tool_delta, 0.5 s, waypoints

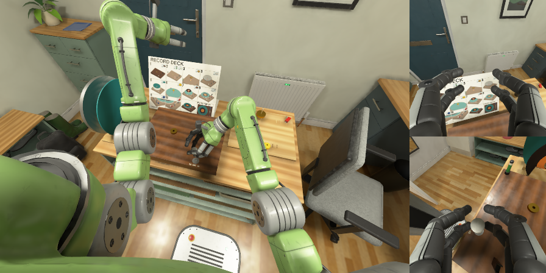R -51 541 328, -68 71 -19, -27 0 96, 21, tips 18 -18 147, 18 19 147, -18 19 147, -18 -19 147. L -113 263 669, 42 45 79, 88 0 -47, 52, tips 18 34 146, 18 -34 147, -18 -35 147, -18 35 147. Base. Head 15 54. Camera 712, 0 81 59, 100 0 0

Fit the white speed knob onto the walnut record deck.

R473500525500500500501t500499501i500500500m500491497r500509497 L500500500500500500499t500501500i500500500m500500500r500500500 B500500500
